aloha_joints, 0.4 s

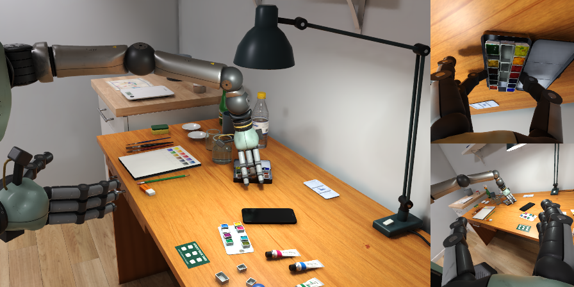R joints 38 47 -8 96 -72 36 154, 568 -178 1057, 17 98 -7, 96 -18 -23, 126, tips 0 -75 145, 23 74 147, 0 74 147, -23 74 147. L joints 93 40 -111 41 -65 12 21, 710 506 783, 24 5 -97, -27 96 -1, 53, tips 0 39 145, 23 -84 143, 0 -32 146, -23 -85 142. Torso joints 611. Camera 983 -681 1375, -30 87 -38, 94 33 1
[1.617, 0.702, -1.933, 0.713, -1.127, 0.203, 0.361, 0.42, 0.000, 0.039, 0.145, 0.023, -0.084, 0.143, 0.000, -0.032, 0.146, -0.023, -0.085, 0.142, 0.670, 0.818, -0.132, 1.679, -1.252, 0.626, 2.680, 1.00, 0.000, -0.075, 0.145, 0.023, 0.074, 0.147, 0.000, 0.074, 0.147, -0.023, 0.074, 0.147, 0.611]

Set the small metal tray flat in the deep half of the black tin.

[1.616, 0.700, -1.934, 0.711, -1.127, 0.203, 0.361, 0.46, 0.000, 0.042, 0.145, 0.023, -0.084, 0.142, 0.000, -0.034, 0.146, -0.023, -0.087, 0.142, 0.671, 0.818, -0.132, 1.679, -1.252, 0.626, 2.680, 1.00, 0.000, -0.075, 0.145, 0.023, 0.074, 0.147, 0.000, 0.074, 0.147, -0.023, 0.074, 0.147, 0.611]
